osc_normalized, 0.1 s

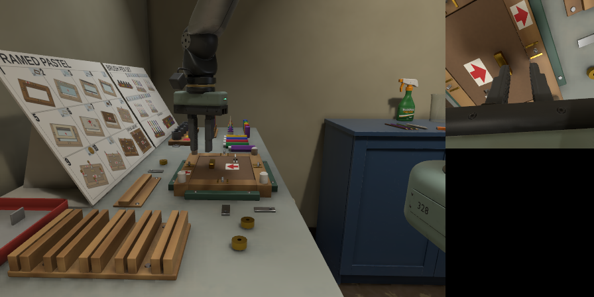R 455 -310 71, 0 0 -100, 95 -33 0, 25. Base. Camera 392 326 219, 2 -97 -23, -100 -2 0

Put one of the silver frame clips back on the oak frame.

[0.098, -0.022, 0.002, 0.001, 0.000, -0.312, 0.54, 0.000, 0.000, 0.000]
